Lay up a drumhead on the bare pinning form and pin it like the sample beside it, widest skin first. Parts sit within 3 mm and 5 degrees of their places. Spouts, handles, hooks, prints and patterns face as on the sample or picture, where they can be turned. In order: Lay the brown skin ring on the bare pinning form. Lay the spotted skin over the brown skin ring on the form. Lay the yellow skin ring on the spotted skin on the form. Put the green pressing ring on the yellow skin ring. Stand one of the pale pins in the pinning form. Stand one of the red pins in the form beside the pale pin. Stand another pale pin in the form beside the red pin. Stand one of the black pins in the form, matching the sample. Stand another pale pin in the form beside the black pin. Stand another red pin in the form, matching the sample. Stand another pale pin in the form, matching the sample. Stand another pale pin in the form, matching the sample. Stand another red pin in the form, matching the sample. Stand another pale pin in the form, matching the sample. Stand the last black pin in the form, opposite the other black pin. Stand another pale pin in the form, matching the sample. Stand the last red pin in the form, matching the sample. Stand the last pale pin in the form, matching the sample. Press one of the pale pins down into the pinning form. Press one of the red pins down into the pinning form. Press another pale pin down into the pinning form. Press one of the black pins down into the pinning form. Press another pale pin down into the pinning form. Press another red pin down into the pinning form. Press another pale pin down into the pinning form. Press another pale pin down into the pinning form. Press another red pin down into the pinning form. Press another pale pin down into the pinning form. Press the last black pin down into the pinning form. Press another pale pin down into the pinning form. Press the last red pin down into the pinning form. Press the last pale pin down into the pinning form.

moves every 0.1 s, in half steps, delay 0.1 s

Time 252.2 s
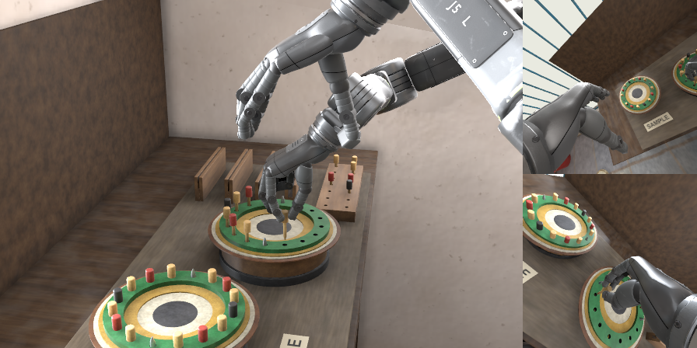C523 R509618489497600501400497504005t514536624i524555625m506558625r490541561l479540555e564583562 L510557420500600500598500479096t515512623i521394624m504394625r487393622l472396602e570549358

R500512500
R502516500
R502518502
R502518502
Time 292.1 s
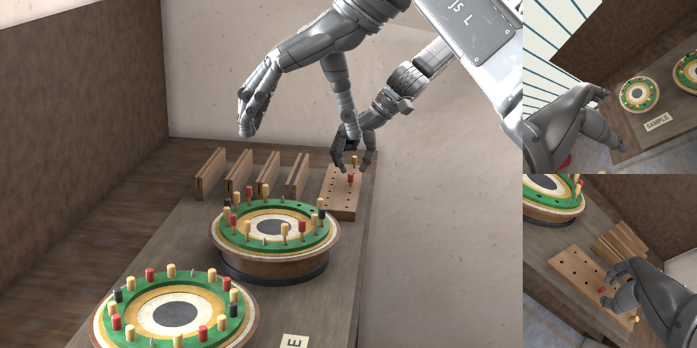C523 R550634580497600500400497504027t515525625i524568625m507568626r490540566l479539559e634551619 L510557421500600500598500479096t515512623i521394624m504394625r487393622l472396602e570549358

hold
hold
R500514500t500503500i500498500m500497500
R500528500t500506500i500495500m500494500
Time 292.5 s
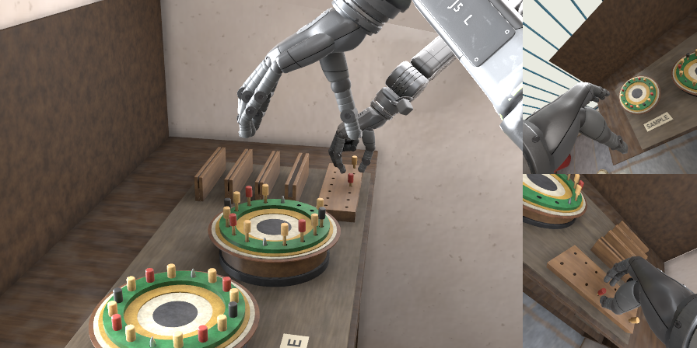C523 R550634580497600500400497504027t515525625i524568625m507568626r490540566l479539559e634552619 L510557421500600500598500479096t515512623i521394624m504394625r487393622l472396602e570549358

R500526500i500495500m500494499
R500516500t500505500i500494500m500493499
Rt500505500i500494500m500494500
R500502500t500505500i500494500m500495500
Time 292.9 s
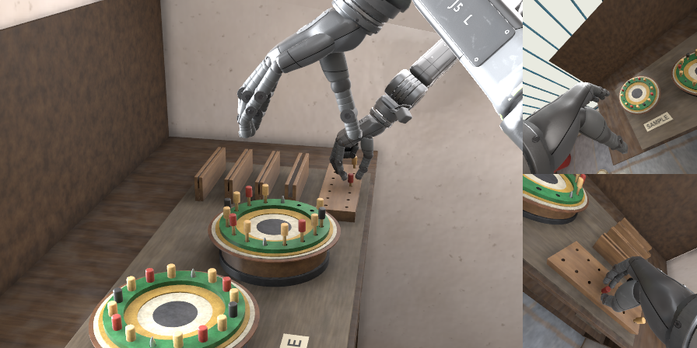C523 R550639580497600500400497504014t515532625i524562626m507561625r490540566l479539559e633554619 L510557421500600500598500479096t515512623i521394624m504394625r487393622l472396602e570549358

Rt500505500i499494500m500495500
Rt500505500i499494500m500494500
Rt500500499i500494500m500499500
Rt500505499i500498499m499498499
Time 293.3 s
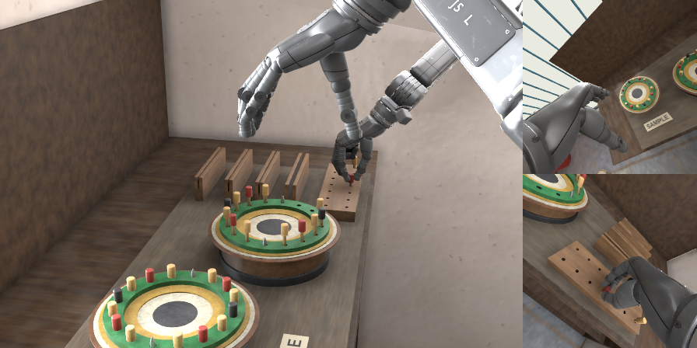C523 R550639580497600500400497504006t515534625i524555626m507556626r490540566l479539559e633554619 L510557421500600500598500479096t515512623i521394624m504394625r487393622l472396602e570549358

Rt501507498m499498498r500501498l500500498
R500498500t501509498i499499499m500496498r500500497
R500488500l500500497
R500474500t500506498i499497499r500500497
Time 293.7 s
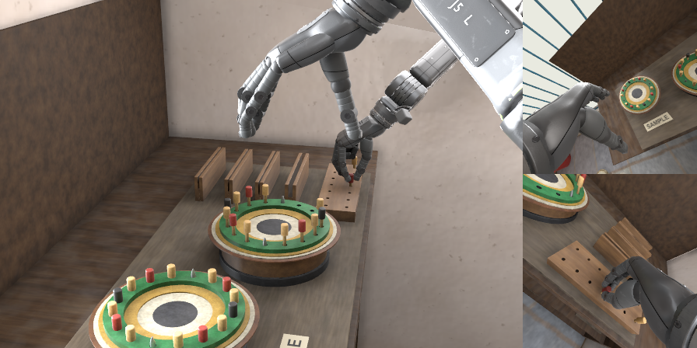C523 R550639580497600500400497504005t515536625i524555626m506556626r490540564l479539558e633553619 L510557421500600500598500479096t515512623i521394624m504394625r487393622l472396602e570549358

R500454498
R497438494
R489432477r500501499l500501499
R478438455
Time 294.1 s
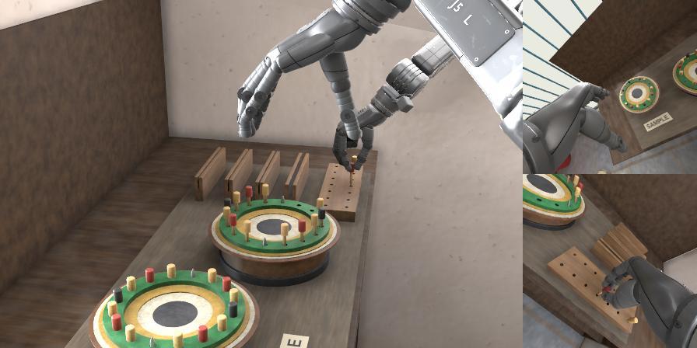C523 R550629579497600500400497504005t515535625i524555626m507556626r490540562l479539556e635549619 L510557421500600500598500479096t515512623i521394624m504394625r487393622l472396602e570549358

R464444426
R453450408
R449456394e395556482
R449464392
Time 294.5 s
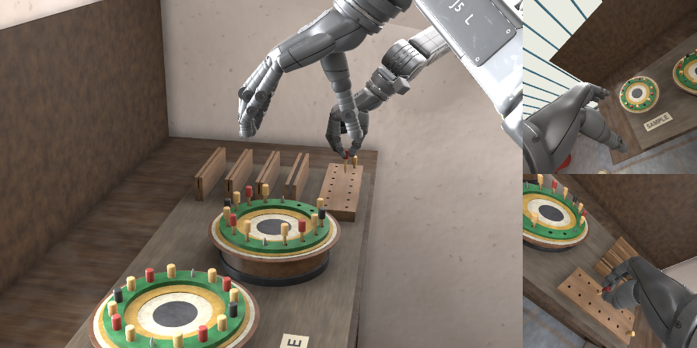C523 R542617563497600500400497504005t515535625i524555626m507556626r490541561l478540555e620559617 L511557421500600500598500479096t515512623i521394624m504394625r487393622l472396602e570549358

R447476390
R446488388
R448496390
R452502400e395540428
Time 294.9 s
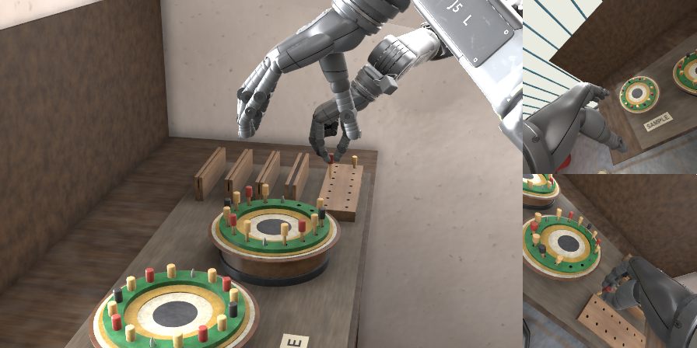C523 R531613540497600500400497504005t515535625i524555626m507556626r490541561l478540555e595571606 L510557421500600500598500479096t515512623i521394624m504394625r487393622l472396602e570549358

R463512420e425528440
R474520443
R485520466
R494516483
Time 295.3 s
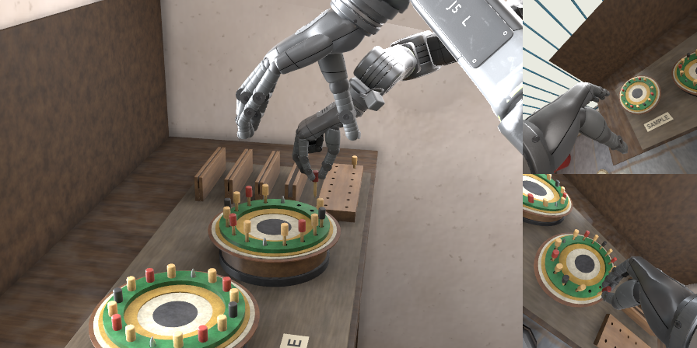C523 R524616524498600500400498504005t515535625i524555626m507556626r490541561l478540555e583576595 L510557420500600500598500479096t515512623i521394624m504394625r487393622l472396602e570549358

R499506494
hold
hold
R500500502
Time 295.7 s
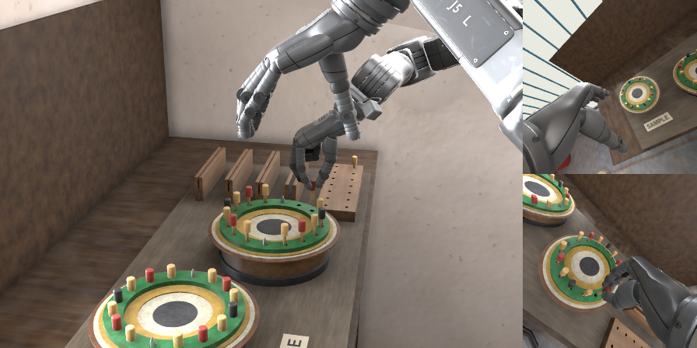C523 R523618523497600500400497504005t515535625i524555626m507556626r490541561l478540555e582577594 L510557420500600500598500479096t515512623i521394624m504394625r487393622l472396602e570549358

hold
R500500502
R501502504
R501508504
R500512502
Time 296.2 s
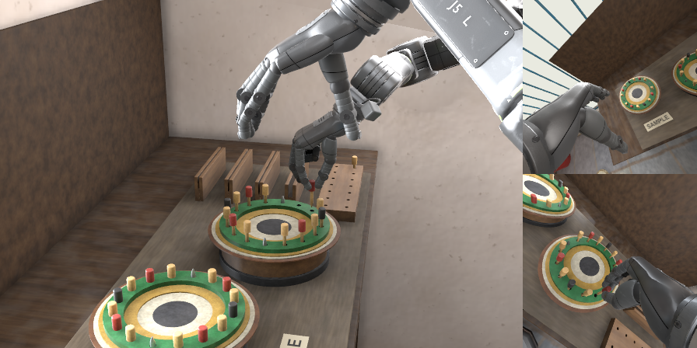C523 R523619523497600500400497504005t515535625i524555626m507556626r490541561l478540555e583577594 L510557420500600500598500479096t515512623i521394624m504394625r487393622l472396602e570549358

R500514502
R502516502
R502518502
R502518502
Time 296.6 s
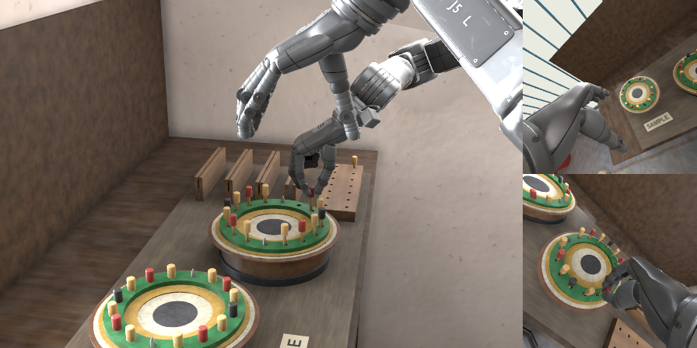C523 R523623523497600500400497504005t515535625i524555626m507556626r490541561l478540555e584579594 L510557420500600500598500479096t515512623i521394624m504394625r487393622l472396602e570549358

R500514500
hold
hold
hold
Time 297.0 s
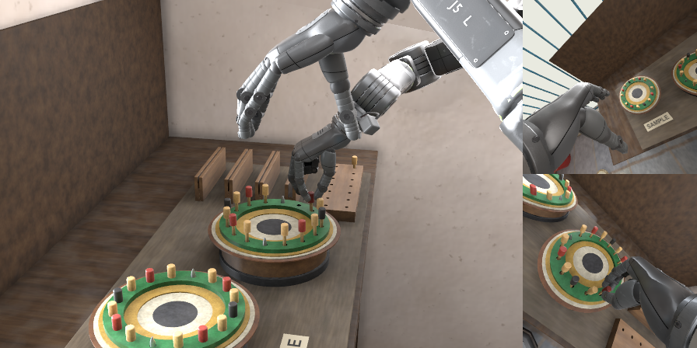C523 R522624523497600500400497504005t515536625i524555626m507556626r490541561l478540555e584580594 L510557420500600500598500479096t515512623i521394624m504394625r487393622l472396602e570549358

R502506502t500503499i500499499m500498499
R503510504t500501500i500499500m500499500
R503506504t500499500i500501500m500501500
R500492502t500498500i500502500m500502500
R500474502t500498500i500503500m500503500
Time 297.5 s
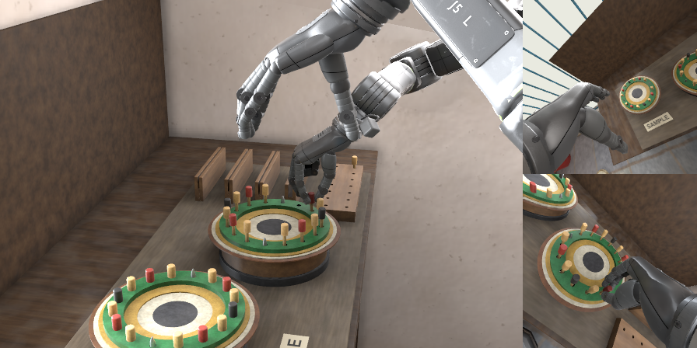C523 R523626523497600500400497504007t515534625i524556626m507557626r490541561l478540555e584580594 L510557420500600500598500479096t515512623i521394624m504394625r487393622l472396602e570549358

R503460504t500497500i500503500m500503500
R509458519t500493500i500509500m500509500r500500502l500500501
R517464538t500493500i500510500m500509500l501499503e519470534
R527476567e548464554
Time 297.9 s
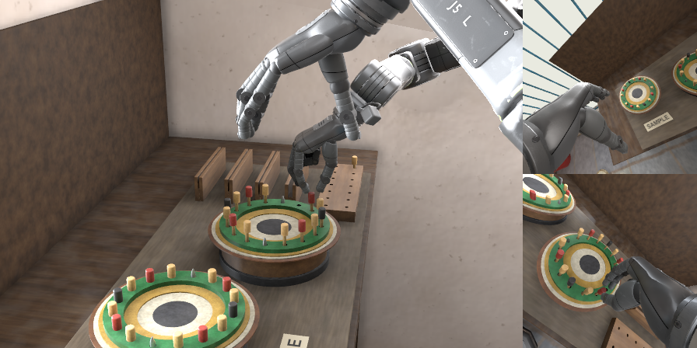C523 R523619525497600500400497504018t515529625i524562626m507563626r490541562l478540556e585576597 L510557420500600500598500479096t515512623i521394624m504394625r487393622l472396602e570549358

R537490592m499503500r500500502l501499503e578462568
R546504611r500500502l500500502e605458572
R551514620e618450568
R549518622r500500502l500500501e623442558
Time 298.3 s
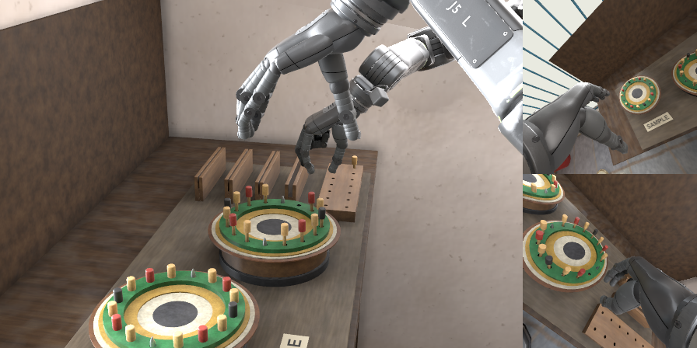C523 R531618545497600500400497504027t515526625i524568626m506568626r490541565l479539559e605567612 L510557420500600500598500479096t515512623i521394624m504394625r487393622l472396602e570549358

R549518624r500499501e621436544
R549518622e613430531
R549520622
R549520624
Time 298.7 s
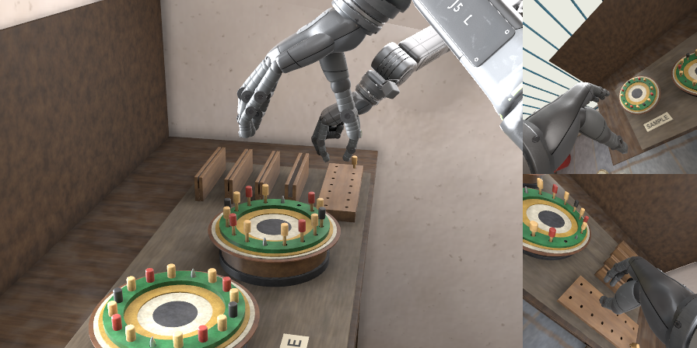C523 R541622571497600500400497504027t515525625i524568626m506568626r490540566l479539560e629553619 L510557421500600500598500479096t515512623i521394624m504394625r487393622l472396602e570549358

R549520622
R549520618
R543524605
R532530584
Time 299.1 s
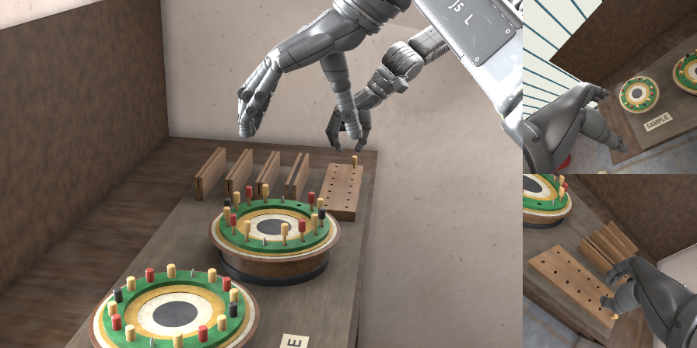C523 R551626596497600500400497504027t515525625i524568626m506568626r490540566l479539560e643541619 L511557421500600500598500479096t515512623i521394624m504394625r487393622l472396602e570549358

R523536561
R515532538
R507522521
R503510508
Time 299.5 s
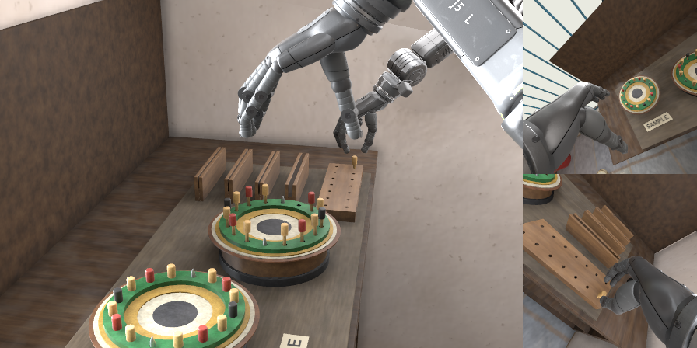C523 R556633608497600500400497504027t515525625i524568626m506568626r490540566l479539560e644540619 L511557421500600500598500479096t515512623i521394624m504394625r487393622l472396602e570549358

R500502502
hold
hold
hold
R498512498t500507500i499494500m500494500
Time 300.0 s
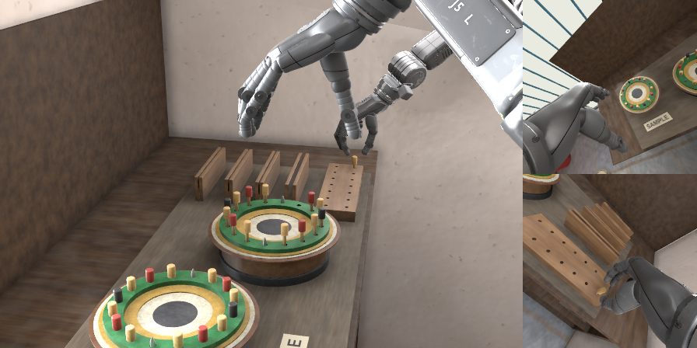C523 R556634608497600500400497504027t515525625i524568626m506568626r490540566l479539560e644540619 L511557421500600500598500479096t515512623i521394624m504394625r487393622l472396602e570549358

R498526498
R500526498i500494500m500494500
R500516500t500506500i500494500m500494500
R500506500t500506500i500494500m500494500
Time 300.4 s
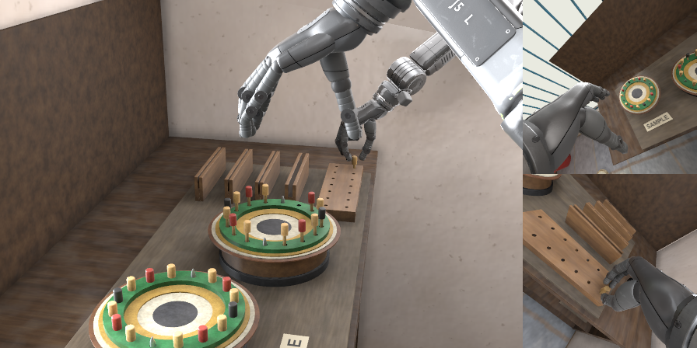C523 R556638608497600500400497504015t515532625i524562626m506562626r490540566l479539560e642543619 L510557421500600500598500479096t515512623i521394624m504394625r487393622l472396602e570549358

Ri500493500m500494500
Rt500506499i500493499m500494499
Rt500503499i500498499m500498499
Rt501507498i499498499m500498499r500500498l500500498
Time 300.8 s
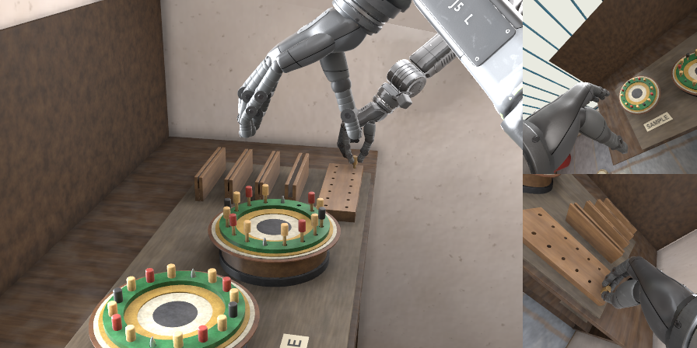C523 R556639608497600500400497504005t515535625i524556626m506556626r490540566l479539560e642543619 L511557421500600500598500479096t515512623i521394624m504394625r487393622l472396602e570549358

Rr500500497
Ri499497499m500498499l501500497
R498496500r500500497
R500488500
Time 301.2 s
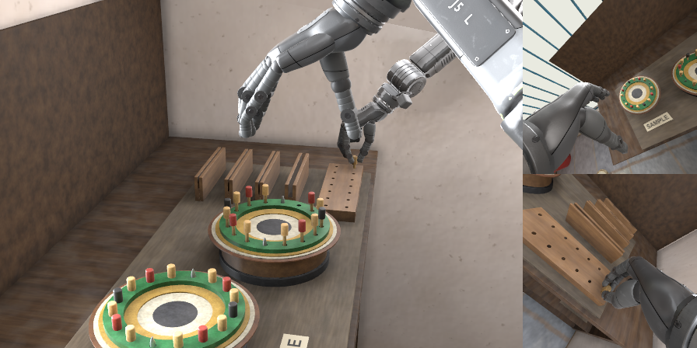C523 R556639608497600500400497504005t515537625i524557626m506557626r490540563l479539557e642543619 L511557421500600500598500479096t515512623i521394624m504394625r487393622l472396602e570549358

R500474500r500501498l500501498
R500454498
R497440494
R489434477
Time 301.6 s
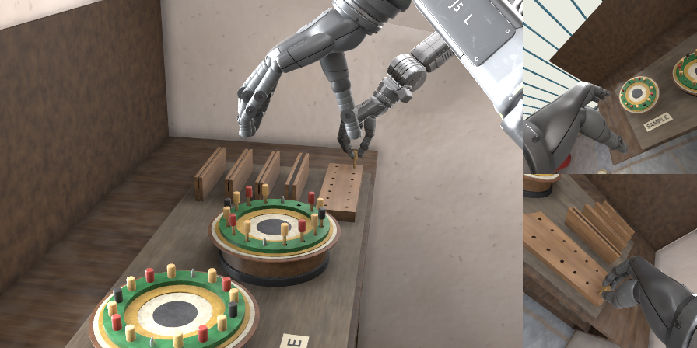C523 R556632608497600500400497504005t515536625i524557626m506557626r490541561l479540555e645539619 L510557421500600500598500479096t515512623i521394624m504394625r487393622l472396602e570549358

R478438457
R464444430
R453450410
R448456398
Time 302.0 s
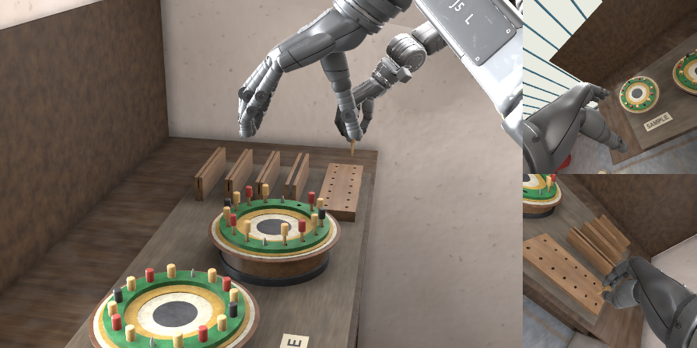C523 R551620597497600500400497504005t515536625i524557626m506557626r490541561l479540555e643540619 L511557421500600500598500479096t515512623i521394624m504394625r487393622l472396602e570549358

R445464395
R443476391
R442488389e398572492
R444494387e389568483
